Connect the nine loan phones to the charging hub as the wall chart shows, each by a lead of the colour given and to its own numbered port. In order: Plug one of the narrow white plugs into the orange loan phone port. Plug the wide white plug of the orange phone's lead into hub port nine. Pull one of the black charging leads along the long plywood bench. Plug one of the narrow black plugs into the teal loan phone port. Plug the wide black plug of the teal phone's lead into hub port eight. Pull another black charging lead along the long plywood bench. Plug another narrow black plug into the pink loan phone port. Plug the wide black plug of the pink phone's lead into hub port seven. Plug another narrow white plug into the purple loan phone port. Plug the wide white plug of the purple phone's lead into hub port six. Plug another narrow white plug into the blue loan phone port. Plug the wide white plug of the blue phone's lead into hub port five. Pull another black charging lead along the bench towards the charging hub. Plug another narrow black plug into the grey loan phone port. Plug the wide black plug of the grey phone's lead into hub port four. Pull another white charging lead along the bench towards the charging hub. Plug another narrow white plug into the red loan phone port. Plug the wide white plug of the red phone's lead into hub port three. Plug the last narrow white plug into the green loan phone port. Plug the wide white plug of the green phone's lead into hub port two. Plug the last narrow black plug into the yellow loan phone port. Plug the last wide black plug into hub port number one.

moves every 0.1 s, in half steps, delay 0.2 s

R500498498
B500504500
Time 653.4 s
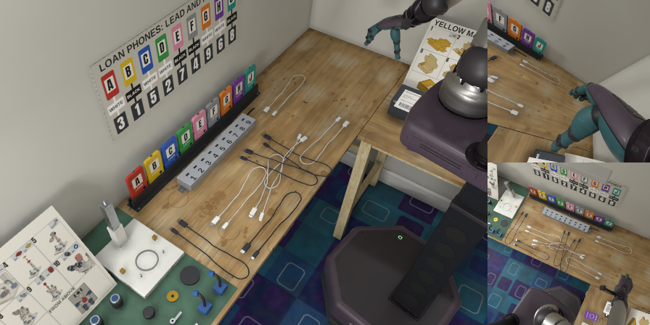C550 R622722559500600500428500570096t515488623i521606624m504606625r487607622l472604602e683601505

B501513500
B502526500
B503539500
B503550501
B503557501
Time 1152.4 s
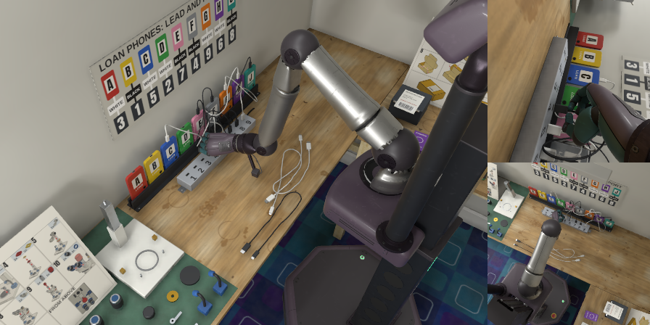C550 R474779504456549575411489456000t516537605i519554606m506543570r490540563l479539557e540668481

R506510499t502504498i501496499m500500497r500500497l500500498
R506502497t502503499i501497500m500500497l500500498
R506500497t501502499i500498500r500501498l500501498
R506500497t501501499i500498500m500501499r500502499l500501499
Rt501501499m500501501r500502501l500501501
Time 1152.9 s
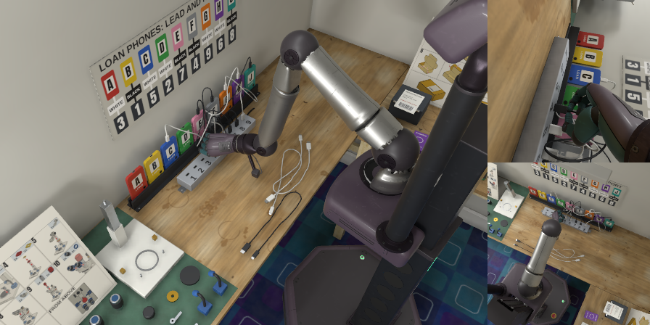C550 R474779504456549575411489456000t517537606i520553607m506543566r490540559l479540553e540668481

Ri500499501m500500503r500500502l500500502
Rt501501500m500500504r500500503l500499503
Rm500500504r500499503
Rt501501500m500500502
R504500499t501499500i500502500m500500502r500500502l501500502
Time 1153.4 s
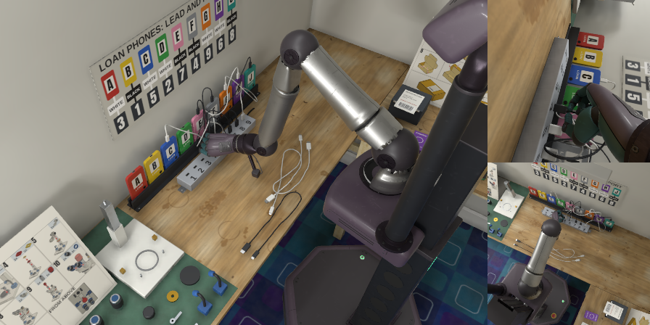C550 R474779504456549575411489456000t517537606i519552608m506544568r490541561l478540555e540668481

Rt501496500i499508500m500500502r500500502
Rt501493501i499511500m500500502l500500502
Rt500494500i498510500m500500502r500500502l500500502
Ri499506500m500500502r500500502
Ri500502500m500500502
Rm500500502l500499501
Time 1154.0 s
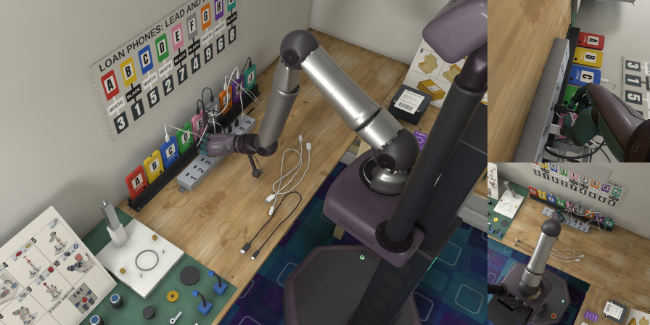C550 R474780504457550575411490456007t518531607i518563608m506544572r490541564l479540558e540668481

Ri500499500
hold
R502496500
hold
R502494500
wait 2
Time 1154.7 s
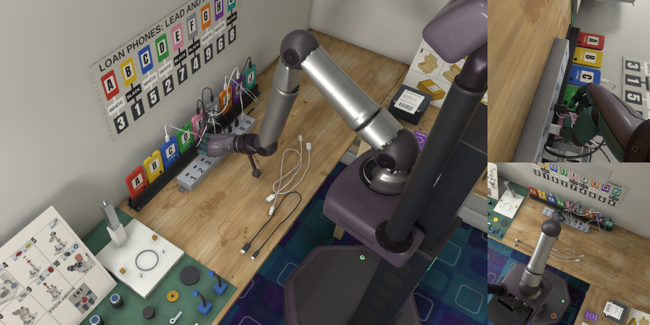C550 R474779504457549575411490456009t518530606i518564608m506543574r490541565l478539560e540668481

hold
R515488485t500501500
R533480471
R562470460497494496500
R585468463491488494500
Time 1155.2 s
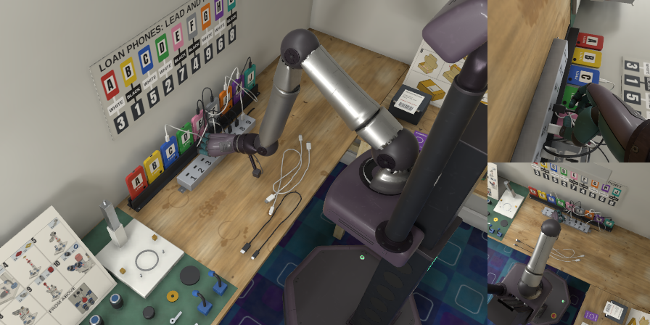C550 R475778503457550575411490456008t518530606i518564608m506543574r490541565l478539560e540667480

R606474478481474485500
R617482492471462477500
R617490506466454472500
R613498515467452468500
R608504524469452465500e588464526
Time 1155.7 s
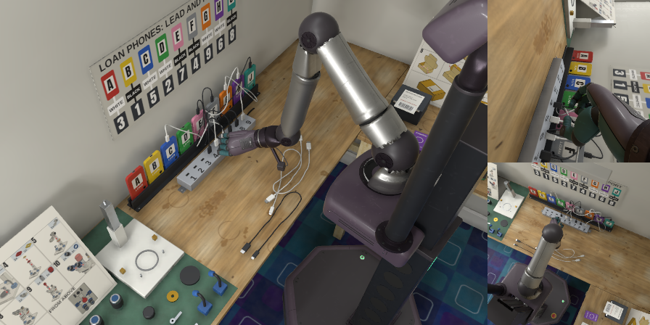C550 R493774496451561562418491443008t518530606i518564608m506543574r490541565l478539560e551656482

R606510531470452461500e543476502
R606514535471450457500e504488489
R609518538472446450500e480504492
R613522539475444446500e465520501
R614526543478442441500
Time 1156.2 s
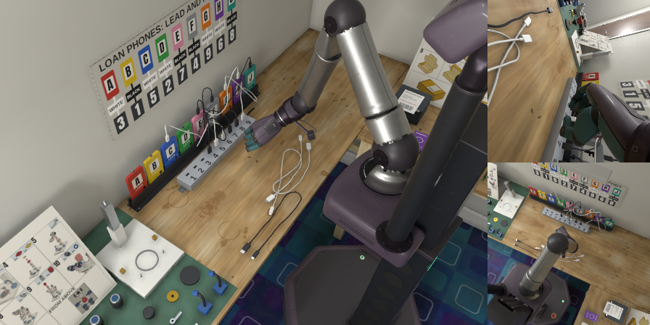C550 R513776500452583530440494420008t518530606i518564608m506543574r490541565l478539560e566649486

R614532543482442438500
R608538542486444438500
R599544540491448441500
R578550534493458454500
R556552524496472468500
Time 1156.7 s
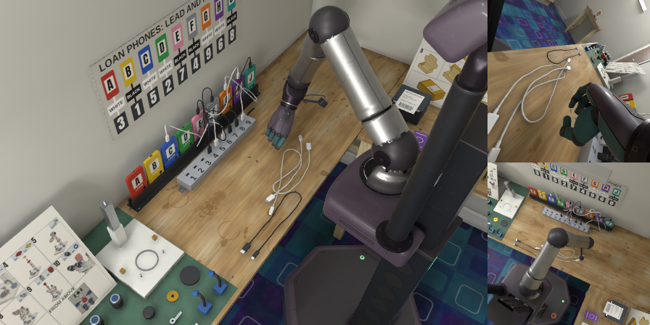C550 R536782506482598503474499403008t518530606i518564608m506543574r490541565l478539560e557655487

R533542514499484482500
hold
hold
hold
hold
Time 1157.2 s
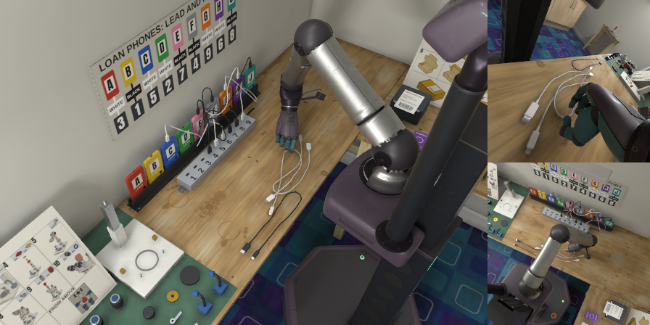C550 R546790510499600500490499400008t518530606i518564608m506543574r490541565l478539560e550666490

hold
hold
R500500500
hold
hold
R502500498
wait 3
R502510502
R503522504
R503528504
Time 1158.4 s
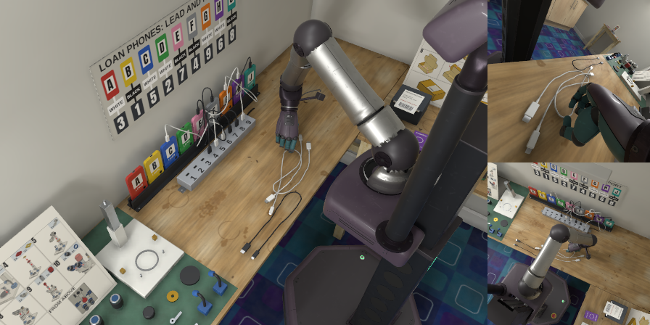C550 R546791510500600500490500400008t518530606i518564608m506543574r490541565l478539560e549667490

R502528502
R502522500
R502516500
R502510500
hold
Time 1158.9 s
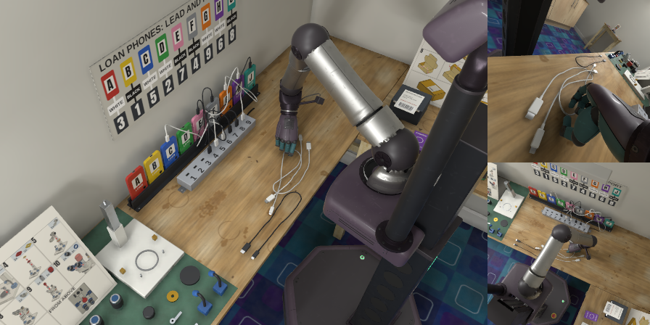C550 R546796511500600500490500400008t518530606i518564608m506543574r490541565l478539560e548670492

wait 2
Rt500504500i501495500
hold
Rt500504500
Ri500496501
Ri500496501
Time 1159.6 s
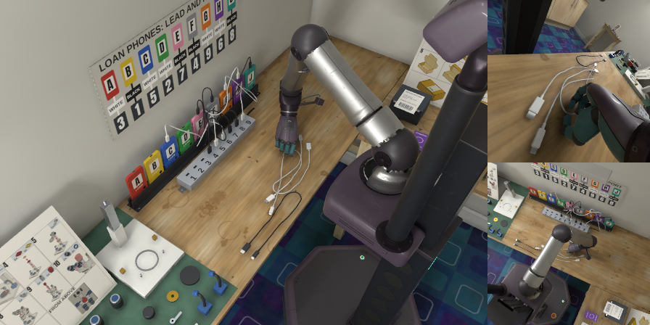C550 R546797511500600500490500400004t518533606i518561607m506543574r490541565l478539560e548671492

Rt500497500i500496501
Ri500495500
Ri501495500
Rt500499500i500499500
Rt501506498i501497498m500500499r500500499l500501499
Rt501511495i501493495m500500497r500500497l501500497
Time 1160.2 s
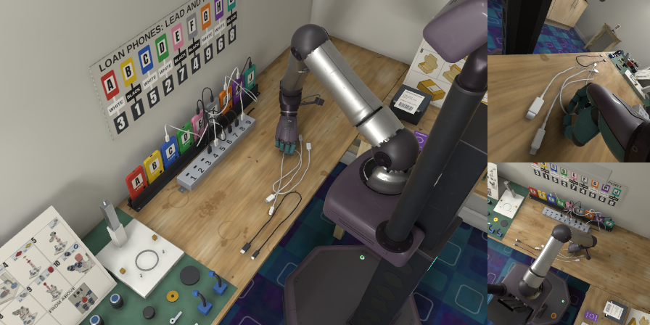C550 R546797511500600500490500400001t518532606i519554608m507543574r490541565l478539560e548671492

Rt501513494i502490494l501501497
R502496498t501510495m500500497r500500497
R502492498t501510495i502491495m500500497r499500497l501500498
R502484498t501511494m500500497l500500498
R500476500i502490495m500500497r500500497l500500498
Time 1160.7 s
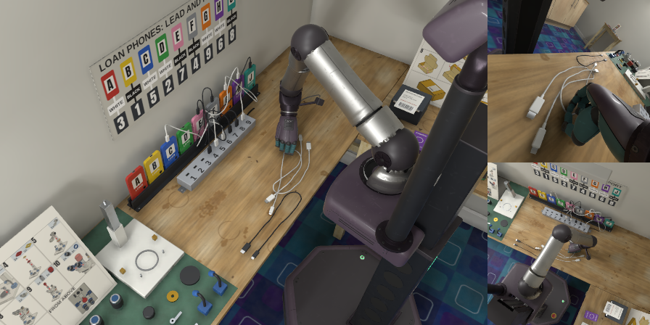C550 R546797511500600500490500400000t518537605i520551606m507544571r491541562l479540557e548671492

R500474500t501512494m500500497l500500498
Ri502490494m500500497r500501497l500501498
Rt501513493i502489493m500500497l500501498
Rt501513493m500500497l500501498
Rm500501498r500501498
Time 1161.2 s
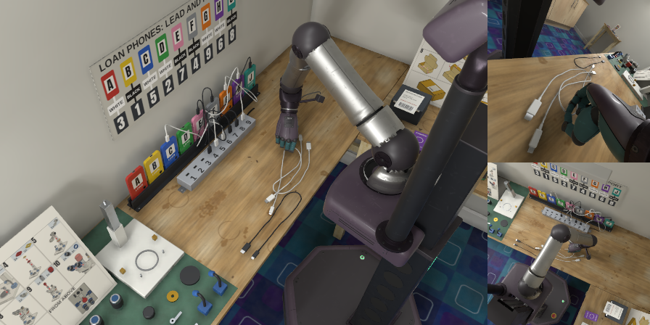C550 R546793511500600500490500400000t518538606i519550607m507544566r490541559l479540553e549669491

Rt501514492m500501498l500501499
R502494500i502488492r500501499
R502474500
R502448500
R500414498502502500500e522438467
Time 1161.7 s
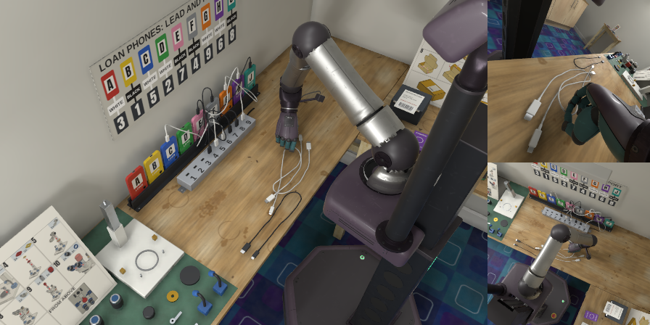C550 R546793511500600500490500400000t518538607i520550608m507545563r490542556l478542551e549668491

R499390496504504499500
R497368494508508498500
R497356493512512498500
R492350491514516497500
R490348488518518497500
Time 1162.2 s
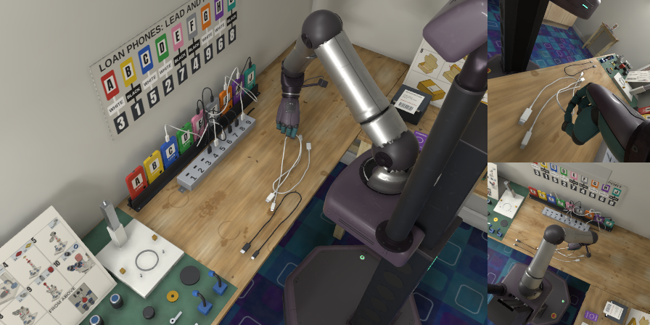C550 R546773510500600503488503401000t518538607i520550608m507545563r490542556l478542551e553656483

R485350485520520496500
R482350479520520496500
R477354474519522494500
R472358469517520495500
R467374466515518495500
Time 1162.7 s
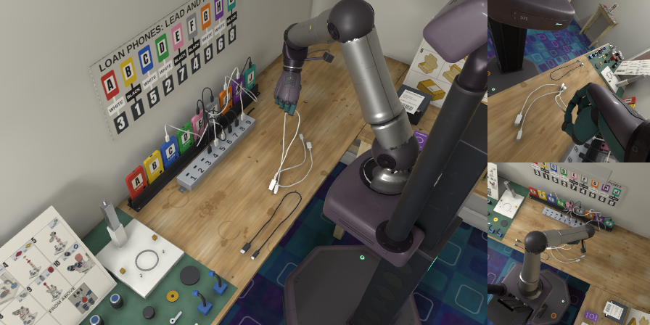C550 R543743508504599516475516404000t518538607i520550608m507545563r490542556l478542551e563637463

R465392466511512496500
R467416468
R472436471504504499500
R482460479
hold
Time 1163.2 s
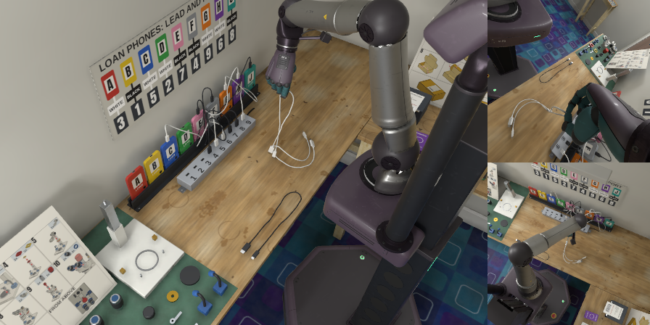C550 R536720502509597524467525409000t518538607i520550608m507545563r490542556l478542551e576628447

hold
hold
hold
hold
hold
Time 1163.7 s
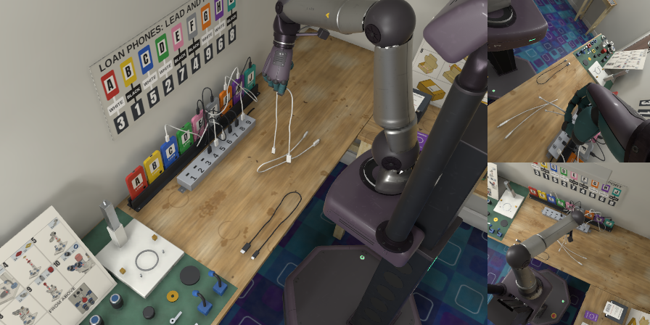C550 R534716500509597525466526410000t518538607i520550608m507545563r490542556l478542551e578627445

hold
hold
hold
hold
hold
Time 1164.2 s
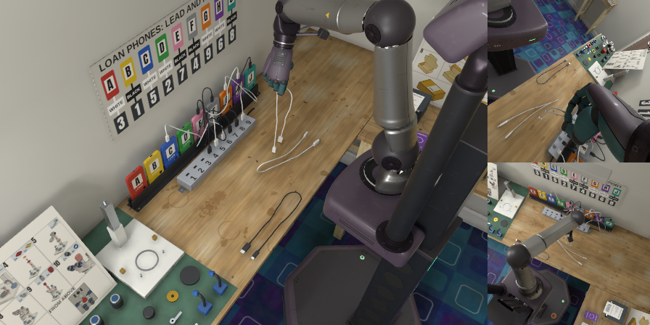C550 R534716500509597525466526410000t518538607i520550608m507545563r490542556l478542551e578627445

hold
hold
hold
hold
hold
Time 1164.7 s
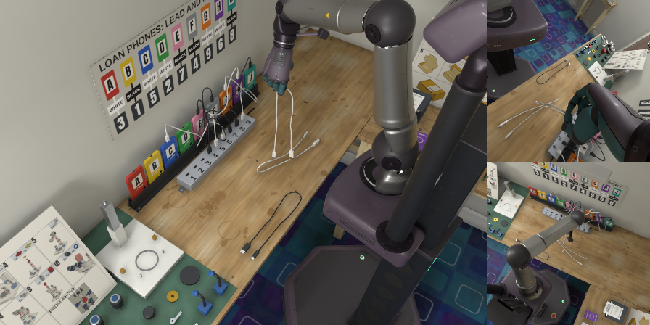C550 R534716500509597525466526410000t518538607i520550608m507545563r490542556l478542551e578627445

hold
hold
hold
hold
hold
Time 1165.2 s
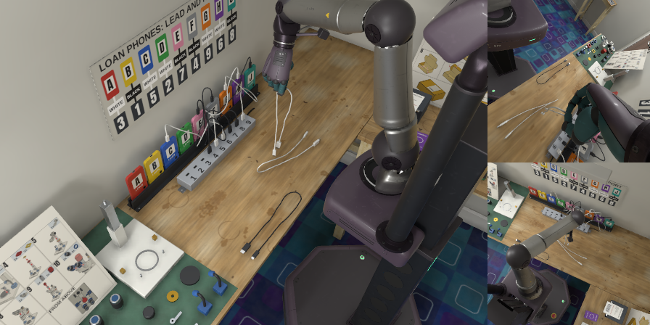C550 R534716500509597525466526410000t518538607i520550608m507545563r490542556l478542551e578627445

hold
hold
hold
hold
hold
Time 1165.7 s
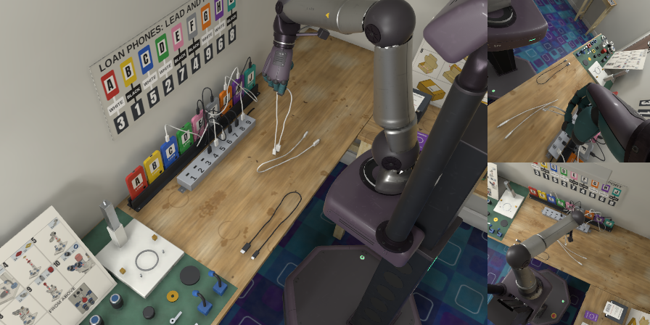C550 R534716500509597525466526410000t518538607i520550608m507545563r490542556l478542551e578627445

hold
hold
hold
hold
hold
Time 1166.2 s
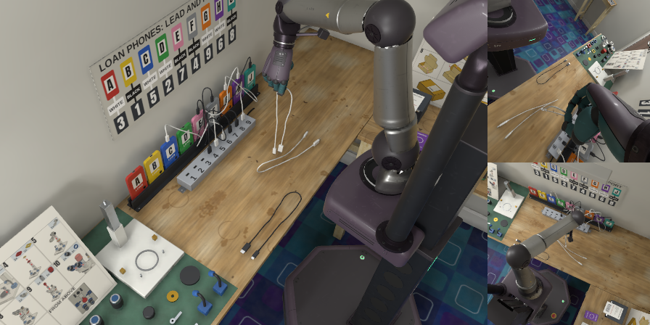C550 R534716500509597525466526410000t518538607i520550608m507545563r490542556l478542551e578627445

hold
hold
hold
hold
hold
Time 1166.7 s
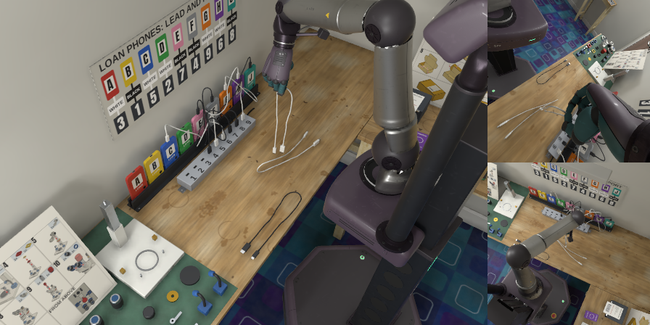C550 R534716500509597525466526410000t518538607i520550608m507545563r490542556l478542551e578627445

hold
hold
hold
hold
hold
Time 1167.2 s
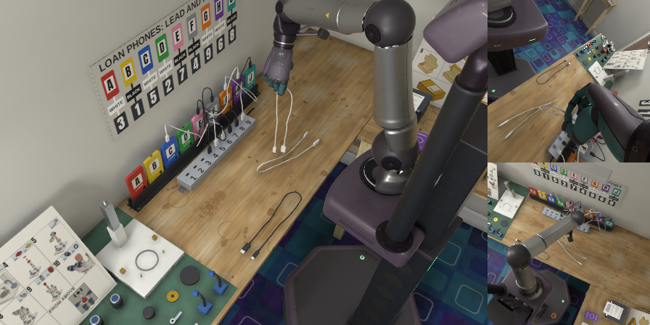C550 R534716500509597525466526410000t518538607i520550608m507545563r490542556l478542551e578627445

hold
hold
hold
R493492485
R482484469
R468476451
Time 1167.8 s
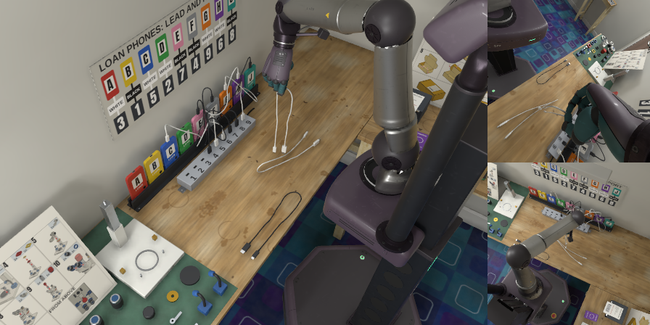C550 R534716500509597525466526410000t518538607i520550608m507545563r490542556l478542551e578627445

R460470440
R455470435500502500500
R453470434
R452472432498502500500
R452474432498502500500
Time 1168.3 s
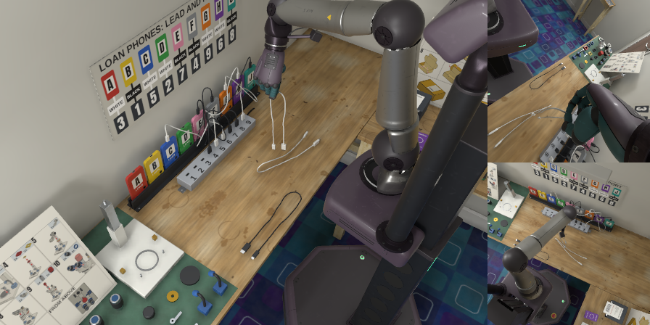C550 R526711490509596525466526410000t518538607i520550608m507545563r490542556l478542551e581625441

R452476432
R452478432500504500500
R452480430
R452484430
R452486430500502502500
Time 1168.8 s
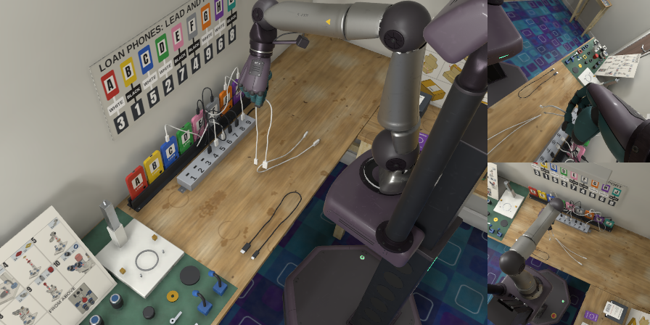C550 R516706476510597524464526410000t518538607i520550608m507545563r490542556l478542551e584625438

R452490430498504502500
R452492428
R450496428498504500500
R452502430500504500500
R450506430
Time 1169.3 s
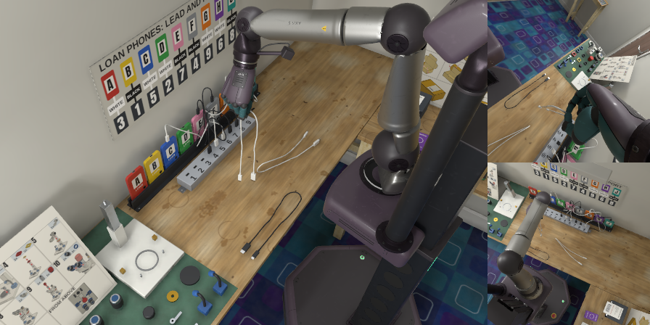C550 R505704462510597524462526411000t518538607i520550608m507545563r490542556l478542551e583625436

R452510430500504502500
R452516430
R454520431
R455526433500502500500
R455532435500504500500
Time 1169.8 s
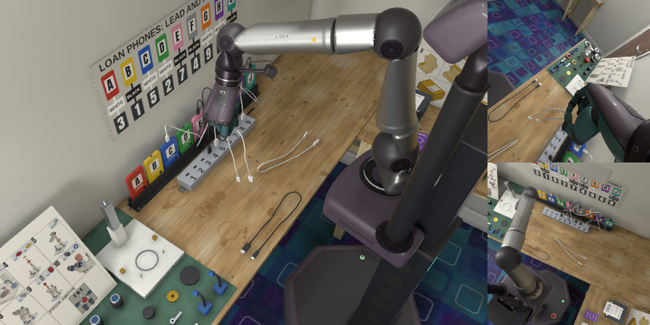C550 R495706447510597524460526412000t518538607i520550608m507545563r490542556l478542551e578626434

R455538437
R458544439
R462548442
R465552446
R468552451
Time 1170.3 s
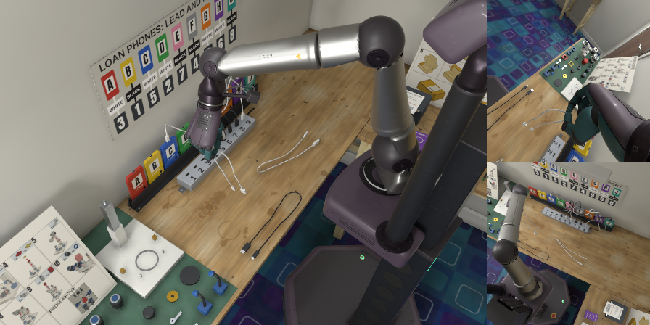C550 R485714434511597524458526413000t518538607i520550608m507545563r490542556l478542551e570629431

R474548460
R480538469
R490524481
hold
hold
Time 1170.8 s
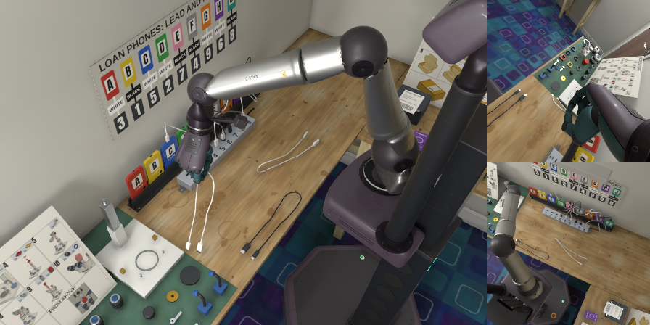C550 R479724426511597524458526413000t518538607i520550608m507545563r490542556l478542551e562632429

hold
hold
hold
hold
hold
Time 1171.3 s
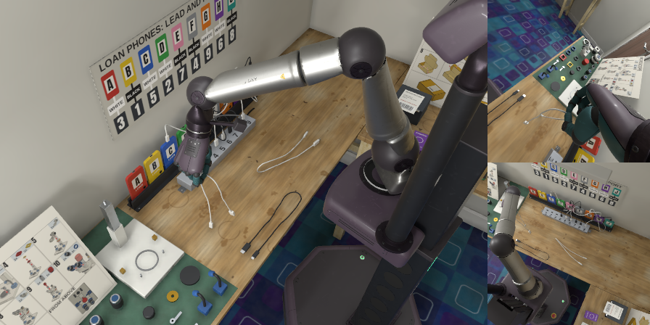C550 R478725425511597524458526413000t518538607i520550608m507545563r490542556l478542551e561633428

R504498501
hold
hold
R505498503
R510500519
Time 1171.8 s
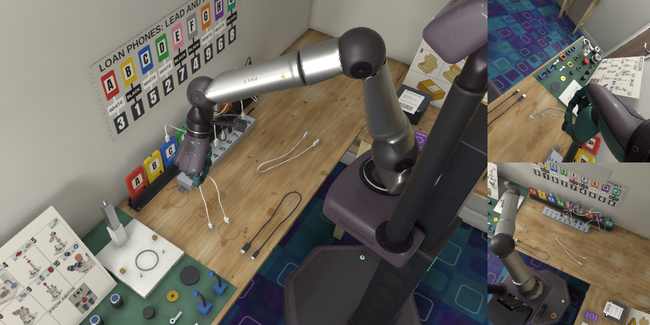C550 R478725425511597524458526413000t518538607i520550608m507545563r490542556l478542551e561633428

R515504538
R524514563
R532524581
R536536593498500500500e499500537
R537544599496500503500
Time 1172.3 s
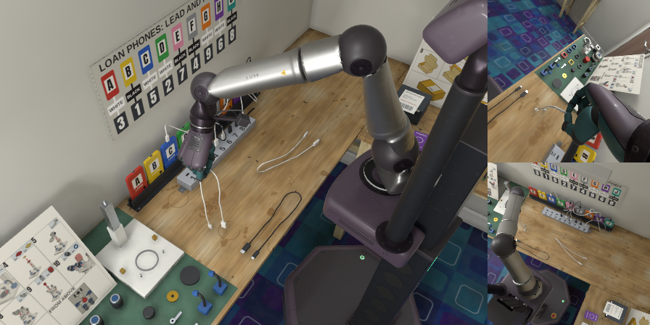C550 R481726432511597524458526413000t518538607i520550608m507545563r490542556l478542551e562632430

R537552599493500503500
R539558596491500504500
R536564593491500504500
R535570589491500506500
R535576585489500506500
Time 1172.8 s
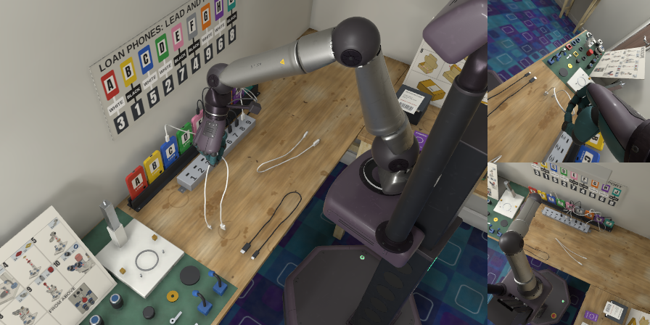C550 R488736451509598519458522412000t518538607i520550608m507545563r490542556l478542551e561633438

R532578583489500506500
R532582579489500506500
R531586576489500506500
R528592570489500506500
R527594566489500506500
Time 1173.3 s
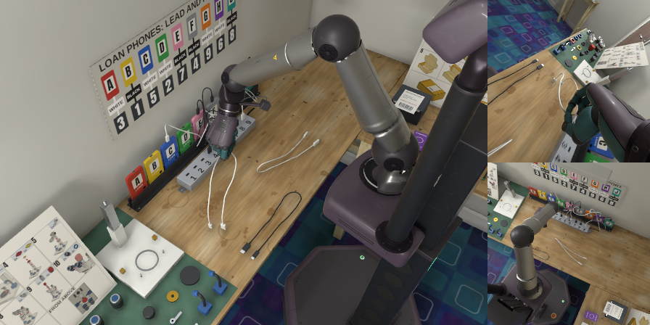C550 R494752468505599512457513411000t518538607i520550608m507545563r490542556l478542551e554638449

R524598563489500506500
R523602557489500506500
R522606549491500506500e467574582
R518606541491500506500e470578579
R515602534e474578568
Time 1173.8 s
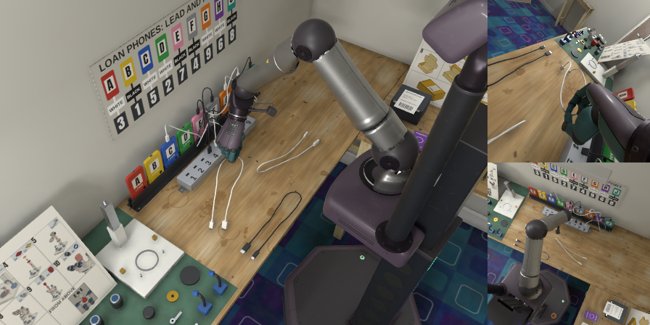C550 R498772481502600504457504410000t518538607i520550608m507545563r490542556l478542551e545650464

R511596526
R509582517
R506564509
R505540503
hold
